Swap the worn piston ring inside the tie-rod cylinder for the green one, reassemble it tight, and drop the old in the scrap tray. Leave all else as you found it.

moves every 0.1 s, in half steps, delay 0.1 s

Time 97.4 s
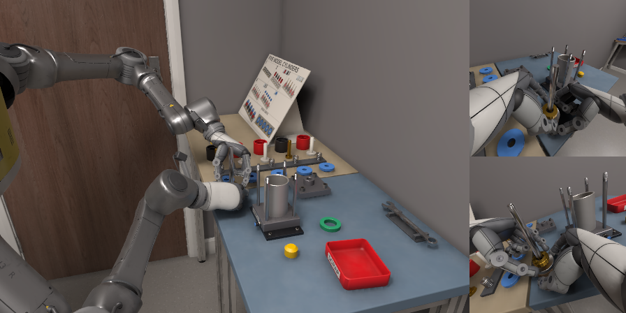C524 R494619452513559580599499485027t513519634i516577635m507548568r489547560e438613334 L494611453489579439402500517026t514479634i516420636m507453580r489456571e410546544

Rt501525494 L506498504502522500500e545432470
Rt501525494 L506496500504524500500e525486481
Rt501525494 L500496492502538500500e515552485
Rt501525494 L500498492502552502500
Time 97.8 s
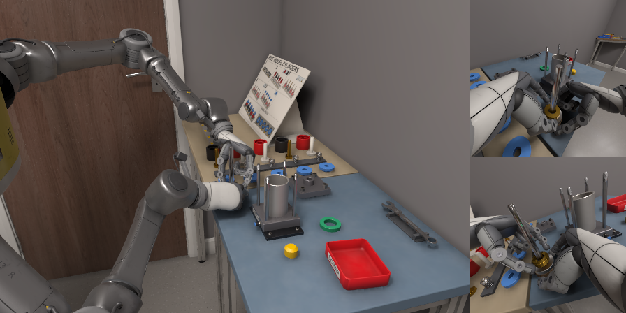C524 R494619452513558580599499485027t513519634i516577635m507548568r489547560e438613334 L495611454480579442406501533026t514479634i516420636m507453580r489457571e417535539

Rt501525494 L502496492500558502500
Rt501525494 L502496492500562502500
Rt501525494 L502498492500566500500
Rt500525494 L500498492500554500500t500497501i500504500e558524427
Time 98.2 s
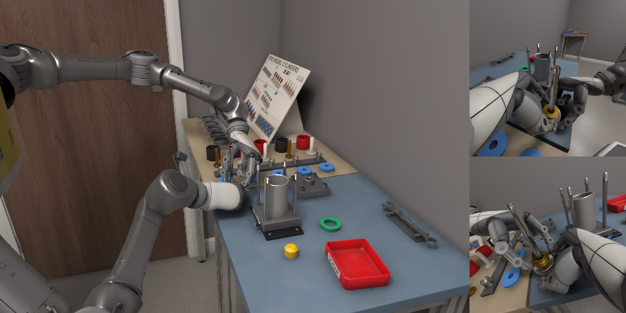C524 R494619452513559580599499485027t513519634i516577635m507548568r489547560e438613334 L495611453459579455427500568026t514479634i516420636m507453580r489457571e423550532

Rt500525494 L498500496500528502500t501496501i500506500
Rt500526494 L498498500t501496500i500506500
Rt500526494 Lt501494500i500506500
Rt500525494 L498498500502502500500t501494500i500506500
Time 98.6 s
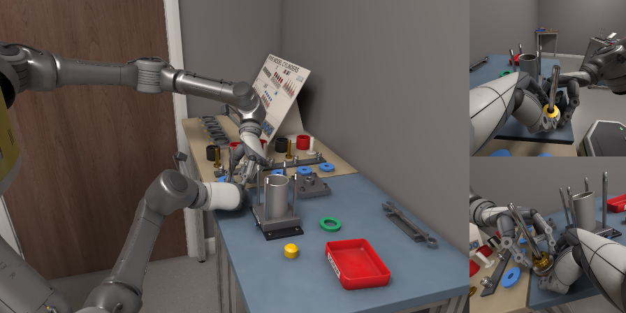C524 R494619452513559580599499485027t513519634i516577635m507548568r489547560e438613334 L495611453449579466446501584020t514476635i516425636m507453580r489457571e430553523

Rt500525494 Lt500500499i500506500
Rt500525494 L498500500500486500500t500497499i500504499
Rt500525494 L496500504500456500500t501491498i501508498m500500498r500500499
Rt500526494 L492500508500436500500t502484497i502511497m500500496r500500497e442470573
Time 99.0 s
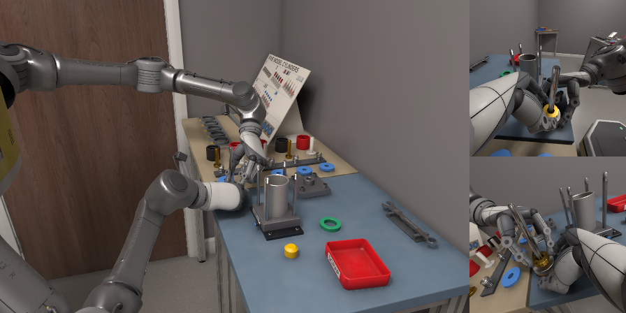C524 R494619452513558580599500485027t513519634i516577635m507548568r489547560e438613334 L495611453450579465443500582018t514475634i516429636m507453580r489457571e429552524

Rt500526494 L490498506500434500500t502484497i502512497
Rt500525494 L492500504500436498500t501484496i501513496m500500497r500500497
Rt500525494 L494500502500442498500t501485497m500500497r500500497
Rt499525494 L494498502498458498500t501485497m500500497r500500497e498414504
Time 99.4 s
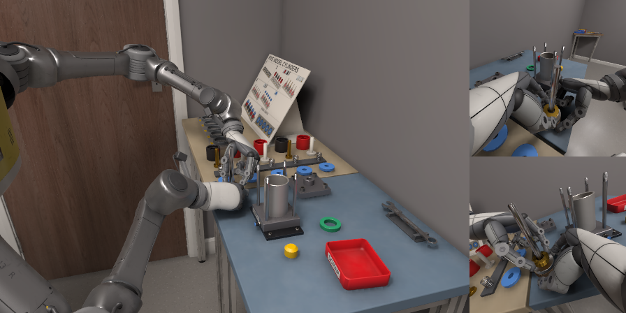C524 R494619452513559580599499485027t513519634i516577635m507548568r489547560e438613333 L495611454470579447412499548016t515474634i517429636m507453576r489456568e418542537

Rt499525494 L492498498498474500500t502485497m500500497r500500497e492474508
Rt499525494i504474492e498498502 L492498496498480500500t502485497m500500497r500499497e469550524
Rt499525494 L492498498498478498500t501485497m500500497r500499497
Rt499525494 L494498500498476498500t501485497m500500497r500499497
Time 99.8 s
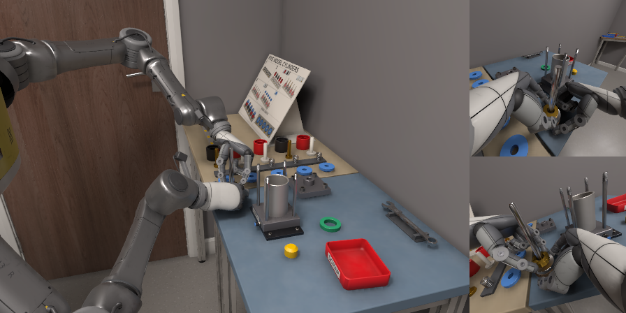C524 R494619452512558580599499485027t513519634i516577635m507548568r489547560e437612334 L495611454484579441403499526016t515473634i516429635m507453572r489456564e415536541

Rt499525494 L496498498498478498500t501485496m500499497r500499498
Rt499525494 L496498498500478500500t501486496r500499498
Rt499525494 L496498498500478500500t501486496r500498499
Rt499525494 L498498498498478498500t501486497m500499499
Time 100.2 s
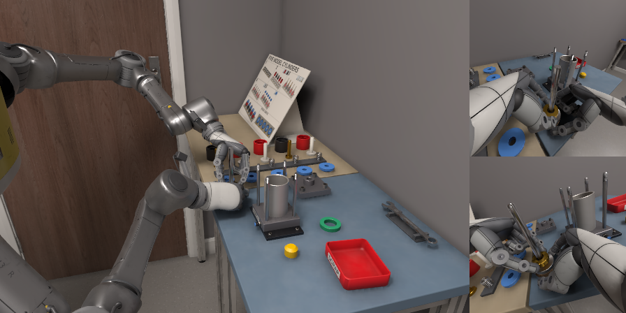C524 R494619452512559580599500485027t513519634i517577635m507548568r489547560e437612333 L494611454494579439400500510016t515473634i516429635m507452569r489455561e407552545

Rt499525494 L496498498498480498500t501486497
Rt499525494 L494500496500466500500t501486497
Rt499525494 L490502497500434502500t501485497e479604473
Rt499525494 L488500497500414500500t501485497e492616452
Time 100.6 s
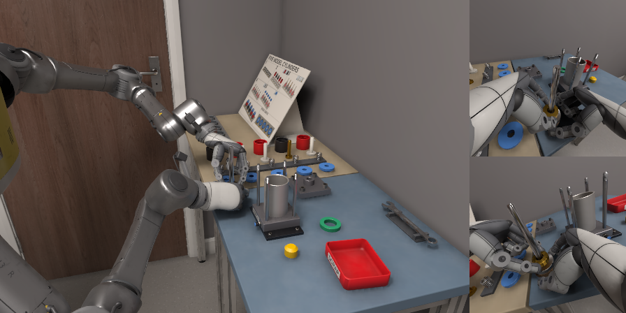C524 R494619452512559580599500485027t513519634i517577635m507548568r489547560e437612333 L494611454506579439400500490017t515473634i516429635m507451568r489453560e402565544

Rt499525494 L490498495500416498500t501485497e513602435
Rt499525494 L494498492500438498500t501486497e523568441
Rt499525494 L498498494500470498500t501485497e516532465
Rt499525494 L498498496502492500500t501485497
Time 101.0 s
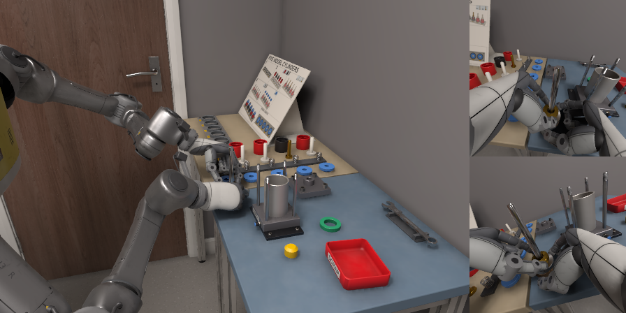C524 R494619452512559580599500485027t513519634i517577635m507548568r489547560e438613334 L493611454538578451421500439017t515474634i516429635m507451568r489453560e402585534

Rt499525494 Lt501485497
Rt500525494 Lt501485497
Rt500525494 L500498498t501488497i502511497
Rt500525494 Lt500496499i501504499
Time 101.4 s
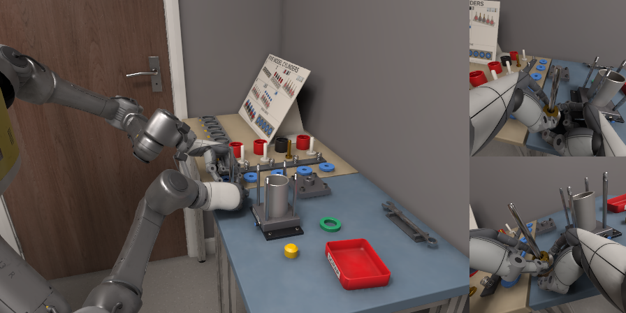C524 R494619452512559580599500485027t513519634i517577635m507548568r489547560e438613334 L493611454540579453423500436017t515473635i516429635m507451568r489453560e403586532

Rt500525494 L498498498500498500500t500501500i500499500
Rt500525494
Rt500525494 L498498498500502500500i500499500
Rt500525494 L502500500500526500500t500501500i500499500
